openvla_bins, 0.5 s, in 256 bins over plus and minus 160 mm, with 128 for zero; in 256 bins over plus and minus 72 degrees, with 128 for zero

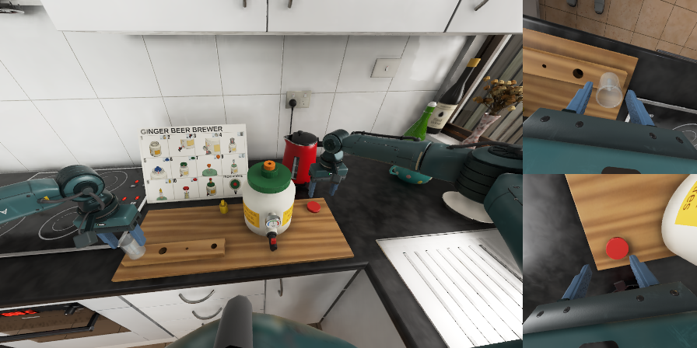R 221 69 641, 0 79 61, -99 6 -8, 69. L -364 185 476, 0 80 60, -99 7 -9, 60. Base. Camera 534, 0 -79 -61

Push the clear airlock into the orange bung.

128 128 128 128 128 128 159 128 140 138 128 128 128 138 128 128 128
